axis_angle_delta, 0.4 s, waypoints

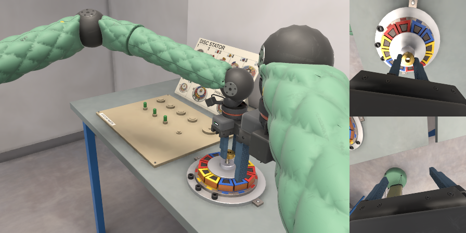R 586 -431 1123, 0 0 -100, 0 -100 0, 110. L 819 -124 952, 0 0 -100, 99 -11 0, 31. Camera 245 -657 1437, 52 73 -44, 82 -57 2

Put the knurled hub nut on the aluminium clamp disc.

right position: 0.0 0.1 0.0; rotation: 0.17 0.01 0.99 0.1
left position: 0.0 0.2 -0.6; rotation: -0.41 -0.16 0.90 0.1; gripper: 0.1
